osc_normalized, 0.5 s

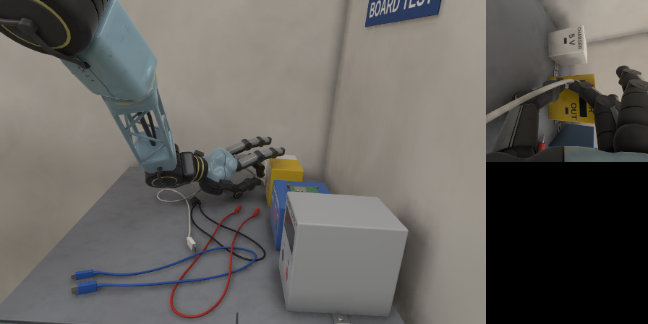R 978 2 57, 97 4 -24, 25 -24 94, 0, tips 0 -13 176, 30 94 177, 0 9 177, -30 95 177. Camera 413 -744 378, 55 79 -29, 83 -55 7

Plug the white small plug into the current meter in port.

[0.010, 0.007, 0.008, 0.000, 0.000, 0.000, 1.00, 0.000, 0.000, 0.000, 0.000, 0.000, 0.000, 0.000, 0.000, 0.000, 0.000, 0.000, 0.000]
